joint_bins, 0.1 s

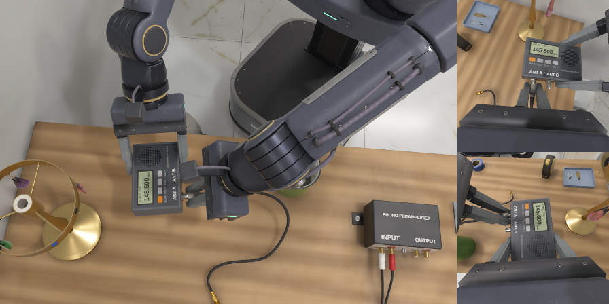R joints -24 60 -17 63 23 33 133, 693 33 122, 43 41 -80, 70 -71 2, 80. L joints 5 54 15 63 -11 43 -40, 694 118 120, 36 -40 -85, -71 -71 3, 13. Torso joints 492. Camera 803 275 815, -28 -22 -94, -64 77 1

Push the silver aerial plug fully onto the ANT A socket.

128 128 128 128 128 128 128 162 119 124 117 138 120 114 136 1 128
